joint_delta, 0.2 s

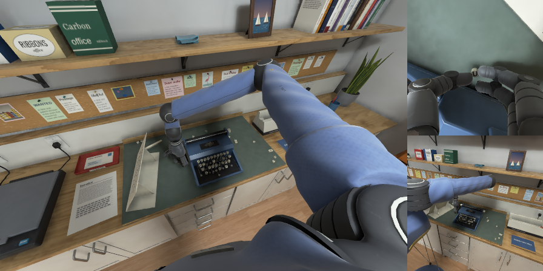R joints 89 27 -109 110 -72 -8 149, 653 -66 64, -1 0 -100, 92 39 -1, 7, tips 0 -16 158, 15 14 160, -15 12 159. Torso joints 781. Base. Head -20 45. Camera 134 -33 799, 66 -24 -71, -34 -94 0

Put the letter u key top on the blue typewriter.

R506501498514499501452497t500502499i500497499m500500500 B500500500 E500500
